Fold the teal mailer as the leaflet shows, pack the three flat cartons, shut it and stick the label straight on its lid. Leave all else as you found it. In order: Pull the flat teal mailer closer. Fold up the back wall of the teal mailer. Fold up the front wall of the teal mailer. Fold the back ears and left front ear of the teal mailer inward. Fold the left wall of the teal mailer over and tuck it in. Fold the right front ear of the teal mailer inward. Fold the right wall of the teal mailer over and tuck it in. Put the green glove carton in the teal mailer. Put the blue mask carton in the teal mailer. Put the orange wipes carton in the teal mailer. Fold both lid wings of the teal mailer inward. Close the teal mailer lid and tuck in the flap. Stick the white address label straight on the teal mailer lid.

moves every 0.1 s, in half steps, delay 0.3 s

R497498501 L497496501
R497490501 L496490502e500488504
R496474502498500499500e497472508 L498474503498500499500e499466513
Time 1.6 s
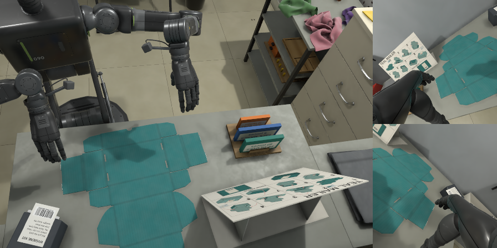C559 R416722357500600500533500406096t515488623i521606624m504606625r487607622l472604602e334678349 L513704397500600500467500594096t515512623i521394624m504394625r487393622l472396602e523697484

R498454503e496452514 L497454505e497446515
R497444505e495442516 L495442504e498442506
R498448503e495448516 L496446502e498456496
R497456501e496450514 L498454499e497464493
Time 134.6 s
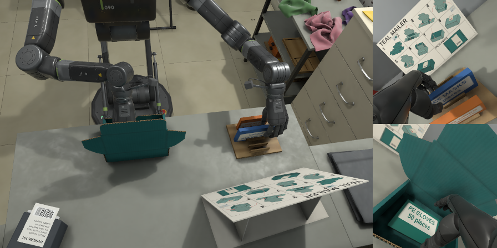C559 R472731374500600500514500401095t515491624i521600626m504603626r488602622l472601604e392694418 L598732383501600495481505598030t515476625i521431626m504430626r488430622l473429609e572707481

R488396538512518500500l500500501e520446487 Lt500495500i500505500r500506500l500505500
R487394540512520500500e516422486 Lm500505500r500506500l500504500
R491416533510516502500e510422489 Lt500497499i499500500m500501500l500506500
R493454517e507450495 Lt501488496i499504498m500502499r500502499
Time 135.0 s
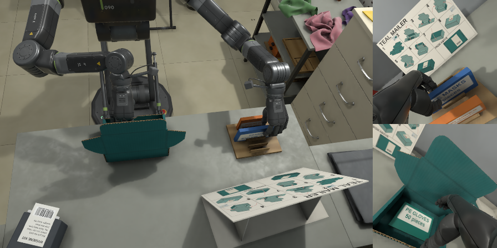C559 R471714379500600505505505400096t515489623i521604624m504606626r487606622l472603603e394684415 L598732383501600495481505598013t515467624i521439625m504439625r488439622l473436609e572707481

Lt502479492i499508497m500504498r500504498
R496498501502500500500 Lt502477491i500510496m500505497l500501500
L498490500500498500500t502477491i500511496m500506497
L498476502
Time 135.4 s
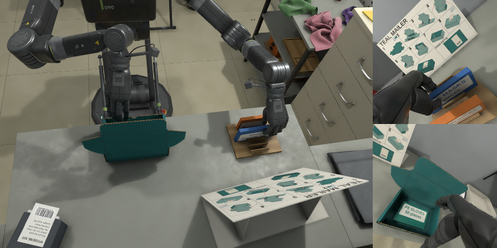C559 R470701384501600509496509401096t515488623i521604624m504606626r487606622l472602603e395674414 L598732384501600495481505598011t515467625i521441625m504441626r487442622l473441609e572707481

L498458502m500506498l500502500
L498442502i499510497
L498422502
L498400502
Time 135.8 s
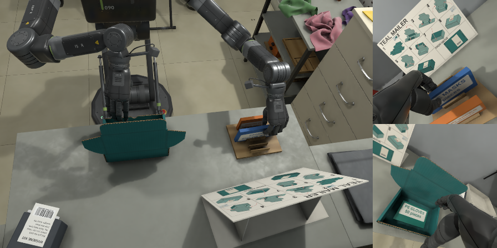C559 R470701384500599510496510401096t515488623i521604624m504606626r487606622l472602603e395674414 L598731383501600495481505598009t515465624i521442625m504441625r487442622l473441609e572706481

L478400498494500499500t501479492i500513495l500501500
L445420491484502497500
L412452483476504496500
L394476479472506495500
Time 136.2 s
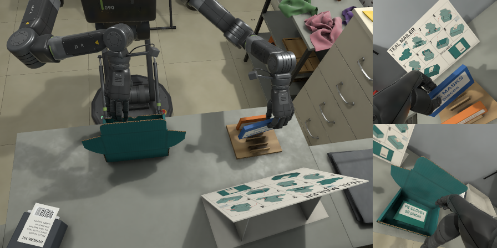C559 R470701384500599510496510401096t515488623i521604624m504606626r487606622l472602603e395674414 L598716383501600495481505598008t516464624i520440626m504442625r487443622l473443609e574701478

L388494478470506495500
L386498479468506495500
L389502486466508496500t499479491l500501500
L393506495464512498500
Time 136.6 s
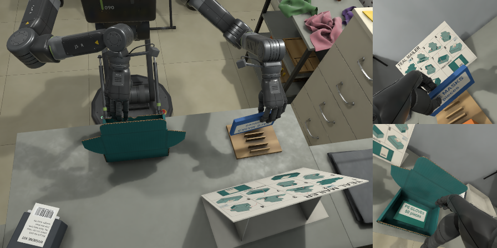C559 R470701384500599510496510401096t515488623i521604624m504606626r487606622l472602603e395674414 L583705380503598481483519597008t516464624i521440625m504442625r487443621l473444609e573703478

L408512505464518500500
L422518516465522502500
L436520522467522503500
L439522524469524503500
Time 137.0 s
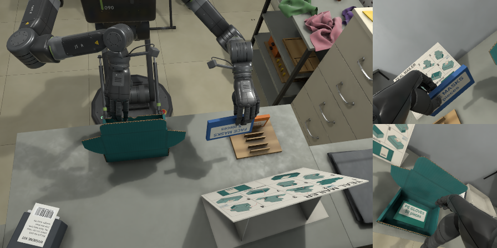C559 R470701384500599510496510401096t515488623i521604624m504606626r487606622l472602603e395674414 L559706376504590456491545589008t516464624i521440625m504442625r487443621l472444609e566718485

L441522527469524503500
L445522527469526505500
L443522527467526505500
L443522527467524503500
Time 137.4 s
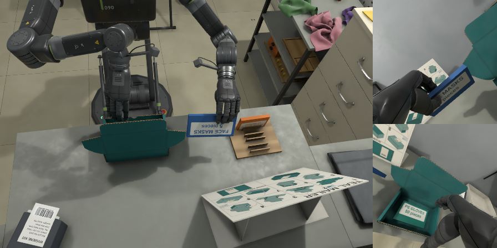C559 R470700385500599510496510401096t515488623i521604624m504606626r487606622l472602603e395674414 L545710379494577437503563577008t516464624i521440625m504442625r487443621l472444609e563726497

L433522527465520502500
L419518525463514502500t498479492
L403512523463508504500
R498498502 L392504519465498502500
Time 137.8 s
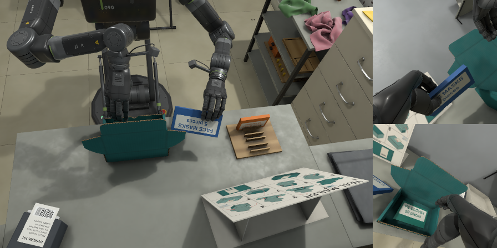C559 R470701384500599510496510401096t515488623i521604624m504606626r487606622l472602603e395674414 L535714383482563425512577562008t516464624i521440625m504442625r487443621l472444609e563728506

L390498514467490503500
L389496512469484501500
L391494512471482501500
L391494510471480501500
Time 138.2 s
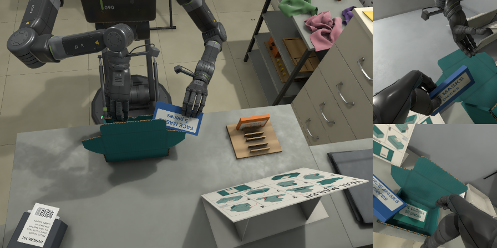C559 R470701384500599510496510401096t515488623i521604624m504606626r487606622l472602603e395674414 L518716387476543413513590541008t515465624i521441625m504442625r487443621l472444609e553737511

R500512502e494502501 L391494510471480503500
R500540502e492508501 L389494510471482503500
R498548502 L413494510477486502500
R498528502 L455498505
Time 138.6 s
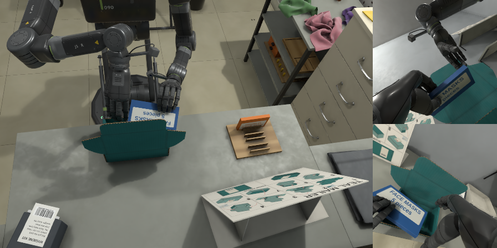C559 R470701384500599510496510401096t515488623i521604624m504606626r487606622l472602603e395674414 L493715389489521403508598520008t515465624i521441625m504442625r487443621l472444609e513751514

hold
hold
hold
hold
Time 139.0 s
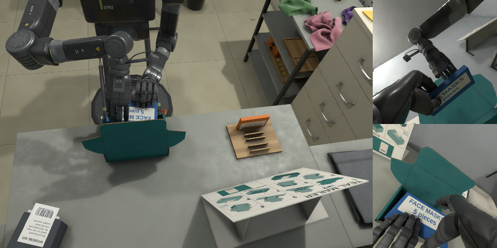C559 R469708384500599511496511401096t515488623i521604624m504606626r487606622l472602603e394676414 L479713391497508400505600508008t515465624i521441625m504442625r487443621l472444609e501751514

hold
hold
L502500502
Lt497479492r501502500
hold
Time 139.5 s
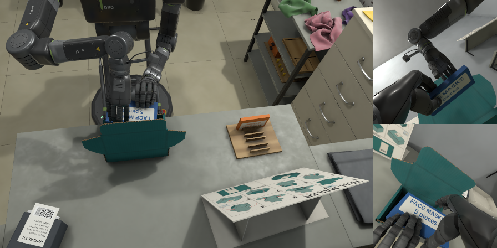C559 R469708384500599510496510401096t515488623i521604624m504606626r487606622l472602603e394676414 L480713391497508400505600508008t515465624i521441625m504442625r487443621l472444609e501751514

hold
R500520502t500504501i500494501m500498500r500497500l500497501 L500498502493504495500
R500540502t500510501i500488501m500492500r500492500l500493504 L502498502487506490500
R500536502t500514501i500486501m500489500r500488500l500491504 L502500500
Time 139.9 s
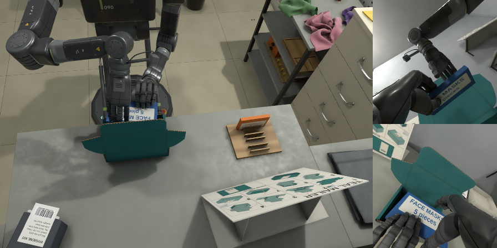C559 R469708384500599510496510401096t515488623i521604624m504606626r487606622l472602603e394676414 L480714391497509400505600508009t515465624i521441625m504442625r488443622l472444610e502751514

R500514500i500494500m500489499r500488500l500495502 L502500500496502497500e523498494
Rt500501502i500497501m500501500r500495500l500499501 Lt498478491i499510496r500503499l501502499
Rt500509502i500492501m500502500r500499500
Rt500518502i500488501m500499500r500497500
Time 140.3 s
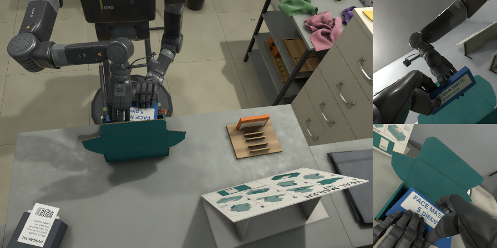C559 R470713384500599510496510401086t515495623i521595625m504596625r488596622l473594607e393679414 L480714391494503400510599503009t514465624i521442625m504442625r488443622l472443610e508751512

R500498502t500522502i500487501m500496500 L500496502
Rt500522501i500485500m500495500l499500500
Ri500484500r500495501
hold
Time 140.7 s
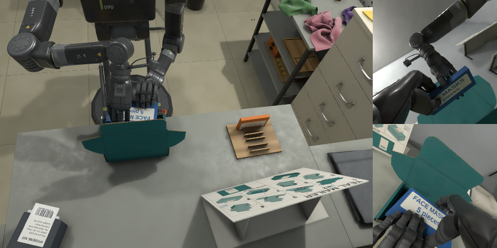C559 R469714384500599510496510401082t515498626i521594625m504596625r487594621l473592608e393679414 L480714391494503400510599503009t514465624i520441625m504442625r487443622l472444609e509751512

R500498502
Rr500497500
hold
Lt499483494i500507498m500504498
Lt499494498i500503499m500501499r500501500l500501500
Lt500501500i500499500m500499500r500499500l500499500
Rt500520501r500496500 Lt500501500i500499500m500499500r500498500l500498500
Lt500501500i500498500m500498500r500498500l500498500
Lt500502500i500498500m500497500r500497500l500497500
Lt500506500i500494500m500494500r500493500l500493500
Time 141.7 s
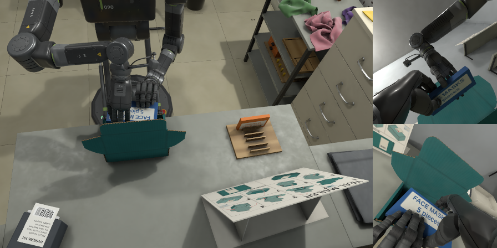C559 R469714384500599510496510401079t515499625i521593625m504594625r487594621l472590609e393679414 L480714391494503400510599503011t514467624i520441625m504441625r487443623l472443609e509751512

Lt500508500i500492500m500491500r500489499l500488500
Li501494500
Ll501494500
Lr500499500
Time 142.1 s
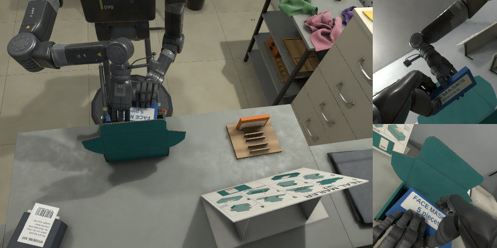C559 R469714384500599510496510401079t515499625i521593625m504594625r487594621l472591609e393679414 L480714391494503400510599502018t514470624i520437625m504437625r487438622l472439609e509751512

Rt500519501m501497500r501495501
Lt501500500
hold
Rr500497500 L501498506
